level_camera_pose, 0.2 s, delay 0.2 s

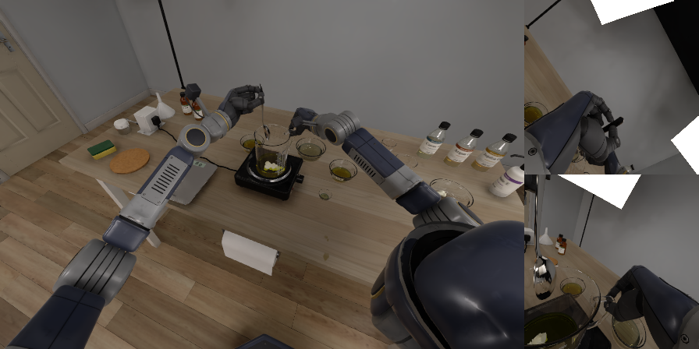R 103 431 622, -35 87 35, -7 -40 91, 0, tips 15 39 123, 17 50 125, 6 45 63, -10 43 56, -22 42 51. L 5 261 555, 95 -13 28, 28 -2 -96, 1, tips 18 -33 107, 19 -55 108, 6 -45 67, -10 -41 60, -21 -40 54. Camera 632, 0 72 69, 100 0 0
R526608405465587535493460591000t500500500i500500500m500500500r500500500l500500500 L501565389595487528528498404001t500500500i500500500m500500500r500500500l500500500

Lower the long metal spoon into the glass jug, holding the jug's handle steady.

Rt502512496i501491496m500500501 L498582389592489538538497407000t500496498i501505497r501500500
